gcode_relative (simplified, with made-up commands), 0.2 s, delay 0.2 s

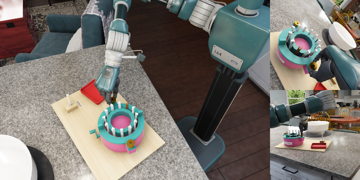R 551 -162 109, 2 4 -100, 89 46 4, 12, tips 16 29 124, 16 66 125, 7 45 63, -10 42 57, -22 41 51. Base. Camera 785 282 721, -41 -52 -75, -78 62 -1

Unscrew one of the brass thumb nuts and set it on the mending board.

G91 G1 X0.0 Y0.0 Z0.0 A0.1 B0.6 C-10.1 S15.9
M100 (thumb) 0.2 -2.2 0.2
M100 (index) 0.0 3.0 0.0
